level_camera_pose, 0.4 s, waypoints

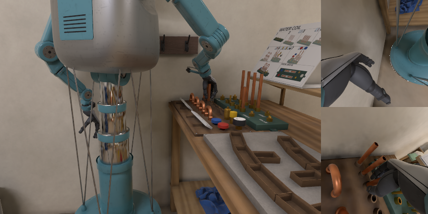R 277 261 1263, -3 100 -6, 80 6 60, 20, tips 15 29 124, 21 65 125, 4 64 125. L -395 456 1167, -27 85 -44, -44 -52 -73, 96, tips 15 12 123, 21 -106 124, 4 -106 125. Base. Camera 1078, 0 25 97, 100 0 0
R569565566497600494580506560020t500500500i500500500m500500500 L401614542473585456456448427096t500500500i500500500m500500500 B500500500

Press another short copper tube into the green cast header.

R569567566497600495580506560007t500507500i500493500m500493500
